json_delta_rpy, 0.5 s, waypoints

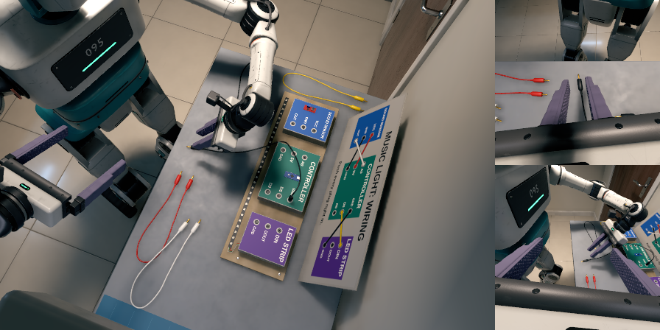R 315 -169 357, -15 86 -49, 99 15 -4, 128. L 360 62 79, -50 -30 -81, -48 88 -3, 30. Camera 732 -214 1071, -21 28 -94, 78 63 2

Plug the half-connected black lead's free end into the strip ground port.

{"right": {"position": {"x": -0.1, "y": 0.0, "z": 0.0}}, "left": {"position": {"x": -11.8, "y": -5.1, "z": -62.9}, "rotation": {"roll": 0.8, "pitch": 2.2, "yaw": 1.1}}}
